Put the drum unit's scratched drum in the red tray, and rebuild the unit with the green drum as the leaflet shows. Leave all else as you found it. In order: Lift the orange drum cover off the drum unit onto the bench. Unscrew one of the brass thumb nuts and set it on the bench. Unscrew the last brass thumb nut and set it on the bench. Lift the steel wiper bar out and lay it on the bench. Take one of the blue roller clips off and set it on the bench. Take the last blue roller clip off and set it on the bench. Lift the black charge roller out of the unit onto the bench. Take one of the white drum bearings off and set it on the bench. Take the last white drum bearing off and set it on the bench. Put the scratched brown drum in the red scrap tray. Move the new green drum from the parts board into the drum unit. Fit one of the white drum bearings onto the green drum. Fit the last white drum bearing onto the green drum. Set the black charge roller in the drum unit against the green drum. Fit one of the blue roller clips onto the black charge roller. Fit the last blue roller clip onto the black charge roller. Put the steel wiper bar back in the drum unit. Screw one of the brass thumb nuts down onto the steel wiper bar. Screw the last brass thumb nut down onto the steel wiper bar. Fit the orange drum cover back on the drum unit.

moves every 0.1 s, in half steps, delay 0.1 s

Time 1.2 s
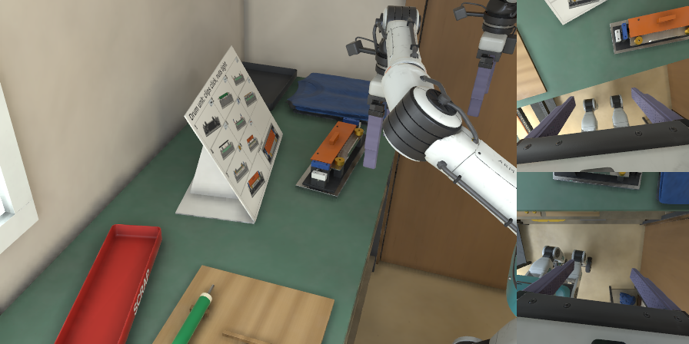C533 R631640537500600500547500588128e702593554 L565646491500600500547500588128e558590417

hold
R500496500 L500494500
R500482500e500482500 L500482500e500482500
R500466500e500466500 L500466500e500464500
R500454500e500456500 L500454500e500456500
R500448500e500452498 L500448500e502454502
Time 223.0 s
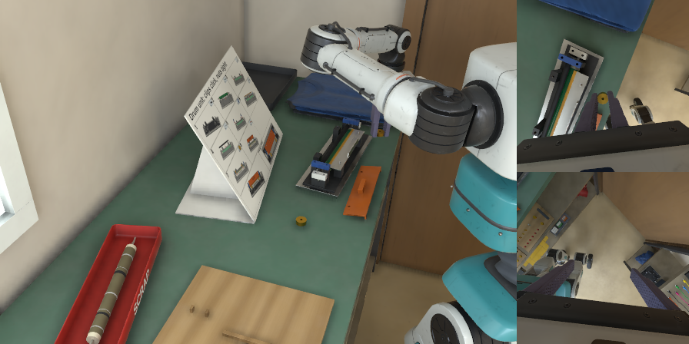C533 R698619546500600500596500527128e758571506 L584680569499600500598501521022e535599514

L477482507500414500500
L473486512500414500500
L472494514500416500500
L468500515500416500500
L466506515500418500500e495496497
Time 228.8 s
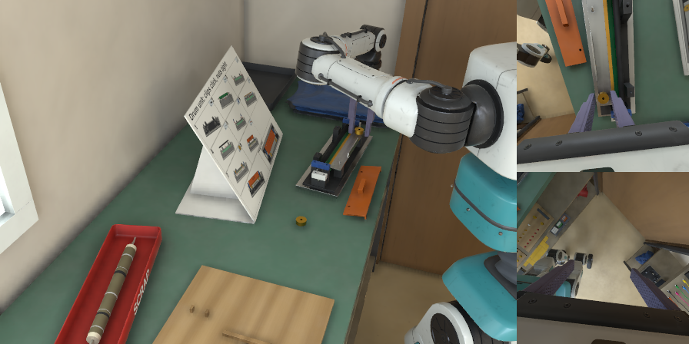C533 R697619546500600500596500527128e758571506 L572683575501600500408501540034e532605512

L498500500500454500500
L498500500500408500500
L500500498498392500500e500494502
L502500500498392500500
L500500502500392502500
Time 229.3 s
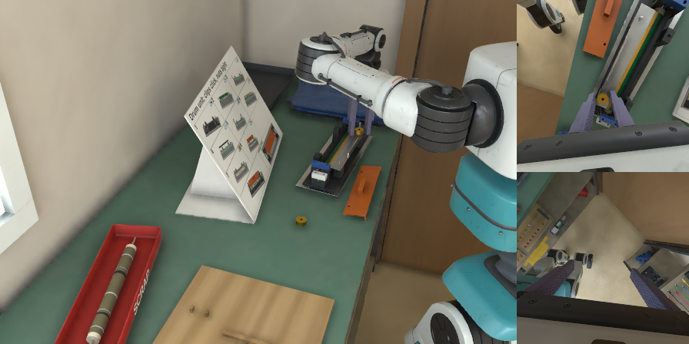C533 R697619546500600500596500527128e758571506 L572683575501600499401501487034e532605512

Re500500498 L500502500500392502500e500496500
L500500500500392500500
L500498500500392500500
L500498500500392500500e502494502
L500500500498392500500
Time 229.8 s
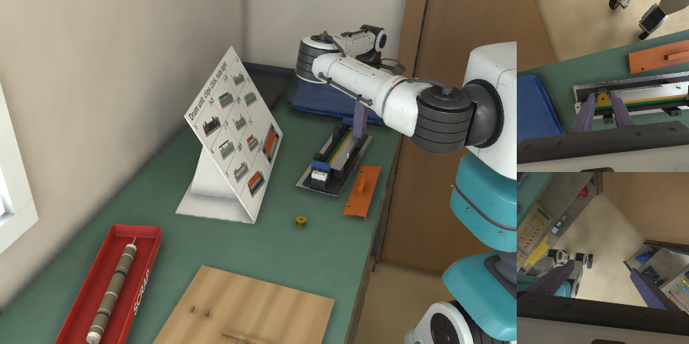C533 R697619546500600500596500527128e758571506 L572683575500600500468500405034e532604512

L500500500500392500500
L500500500500392500500e500496500
L500500500500392500500
L500500500498392500500e505494503
L500502498498392500500
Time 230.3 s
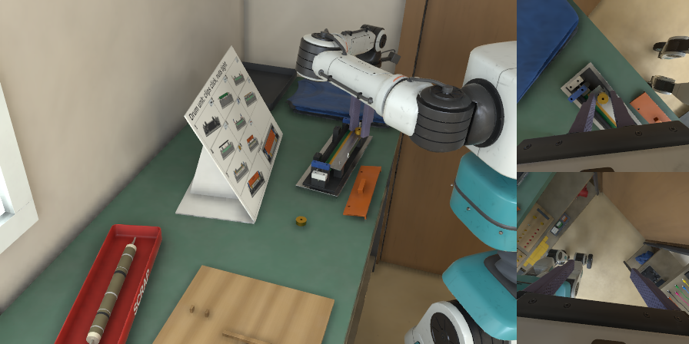C533 R697619546500600500596500527128e758571506 L572683575500600500564500423034e532603512

L500500500500392500500
L500500500500392500500e502494502
L500500500500392500500
L502498500500392500500
L500498500498390500500e505494503
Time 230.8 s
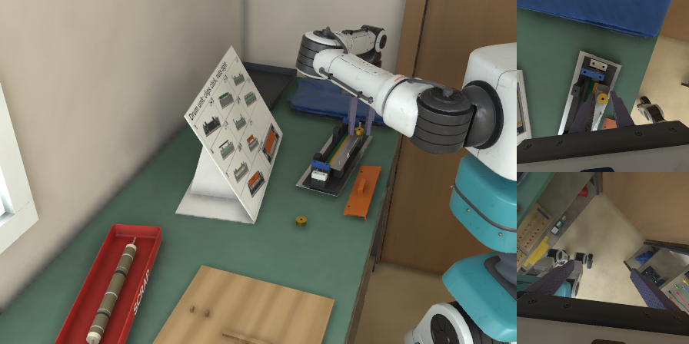C533 R698619546500600500596500527128e758571506 L572683575500600500599500514034e532602512

L500500500498390500500
L500500502500392500500
L502502500500392500500e502494502
L500500498500392500500
L500500500500392500500
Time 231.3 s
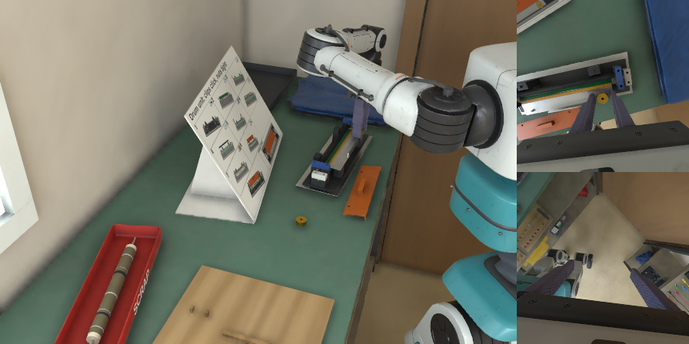C533 R697619546500600500596500527128e758571506 L572683575500600499539500592034e533601513

L500500500500392500500e502492502
L500500500500392500500
L500498500500398500466
L500500500500432500500
hold
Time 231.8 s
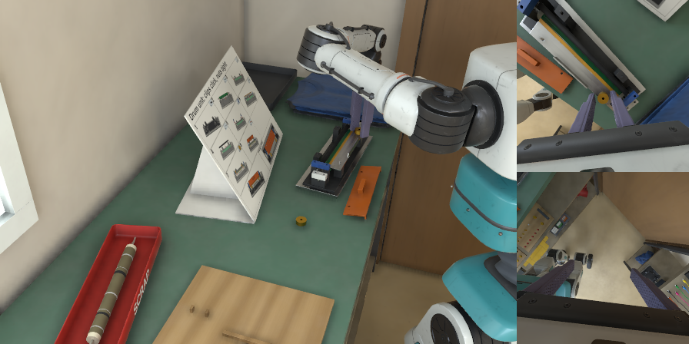C533 R698619546500600500596500527128e758571506 L572682575501600500447501585034e533599513

L500500500500534500500
L500500500500584500500e500502500
L500500500500604500500
L500500500500608500500
L500500500500608498500e498504498
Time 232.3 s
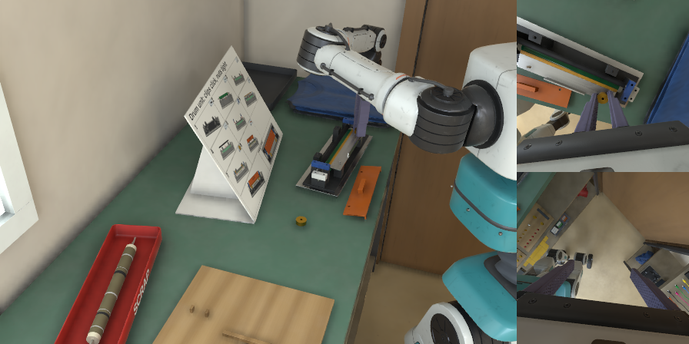C533 R697619546500600500596500527128e758571506 L572683575500600500499500600022e533600513

L500500500500608498500
L500500500500610500500
L500500500502610500500e498500498
L500500500502608500500
L500500500500608500500
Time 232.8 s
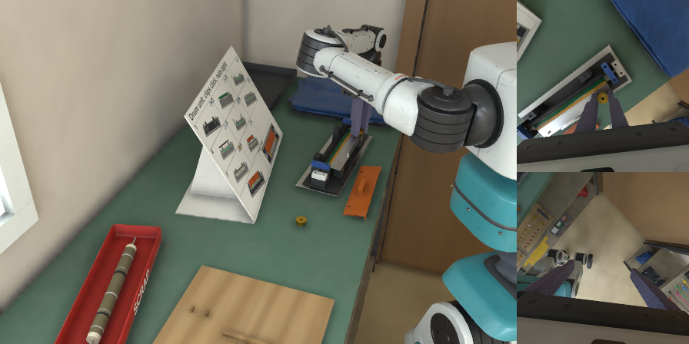C533 R697619546500600500596500527128e758571506 L572683575500600500585500553022e533601512

L500500500500608500500
L500500500500608500500e500504500
L500500500500608498500
L500500500500610498500e500500500
L502500500500610498500
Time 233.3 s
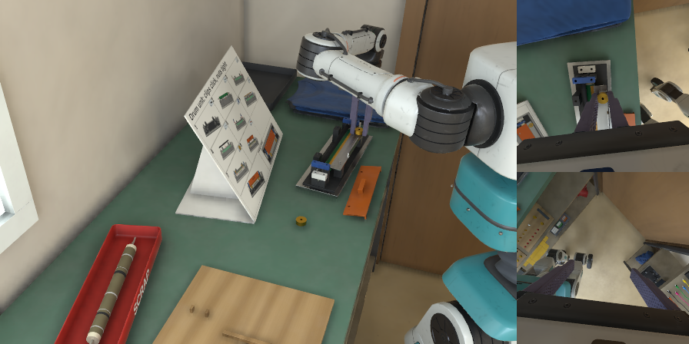C533 R698619546500600500596500527128e758571506 L571683575500600499590500455022e532603512

L502500500502608498500
L502500500502608498500e495502497
L502500500500608498500
L502500500500608500500
L502500500500608500500e502502502
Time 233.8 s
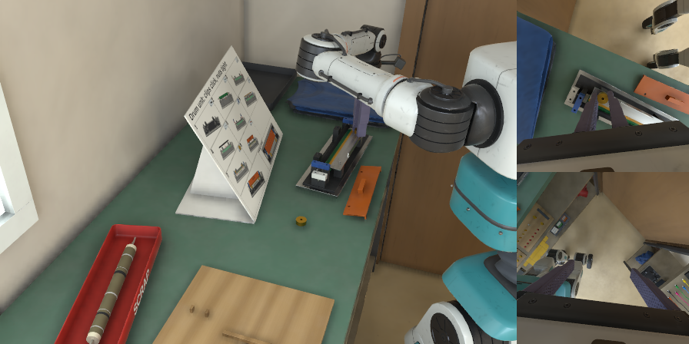C533 R697619546500600500596500527128e758571506 L571683575500600500509500400022e532603512

L502500500500610498500
L502500500500610498500
L502500500500608498500e497502496
L502500500500608498500
L502500500500608498500
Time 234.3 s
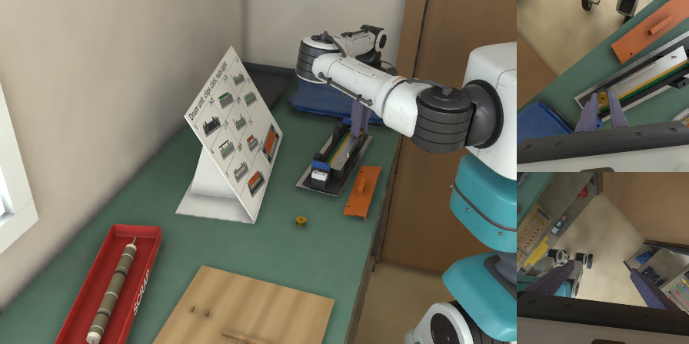C533 R697619546500600500596500527128e758571506 L571683575500600500420500440022e532604512

L502500500500608498500e496502499
L502500500500610498500
L502500500500602498512
L502500500500568498500
L500500498500532498500e498496500
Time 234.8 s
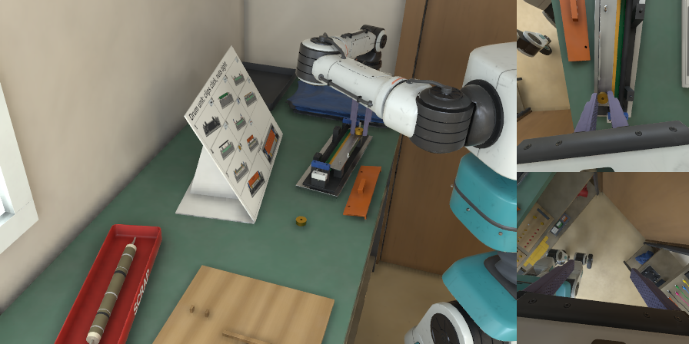C533 R697619546500600500596500527128e758571506 L572683575500600500405500532022e532605512

L500500500500512498500
L500500500
hold
hold
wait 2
L500500500500454500500
